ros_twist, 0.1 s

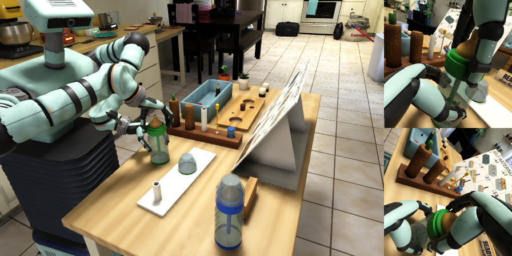R 538 -101 929, 0 -1 -100, 72 70 -1, 64, tips 13 1 105, 18 78 106, 4 77 105. L 535 -103 862, 73 -45 -51, -52 -85 0, 53, tips 13 -8 104, 19 -73 105, 4 -74 105. Base. Camera 875 -727 1331, -29 81 -51, 95 31 -4

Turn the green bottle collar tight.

right_twist: {linear: {x: 0.000, y: -0.007, z: 0.000}, angular: {x: -0.06, y: 0.00, z: 1.85}}
right_gripper: {position: 0.064}
right_thumb: {thumb_x: 0.000, thumb_y: 0.000, thumb_z: 0.000}
right_index: {index_x: 0.000, index_y: 0.000, index_z: 0.000}
right_middle: {middle_x: 0.000, middle_y: 0.000, middle_z: 0.000}
left_twist: {linear: {x: 0.000, y: 0.000, z: 0.000}, angular: {x: 0.00, y: 0.00, z: 0.00}}
left_gripper: {position: 0.038}
left_thumb: {thumb_x: 0.000, thumb_y: 0.000, thumb_z: 0.000}
left_index: {index_x: 0.000, index_y: 0.000, index_z: 0.000}
left_middle: {middle_x: 0.000, middle_y: 0.000, middle_z: 0.000}
cmd_vel: {linear: {x: 0.000, y: 0.000}, angular: {z: 0.00}}
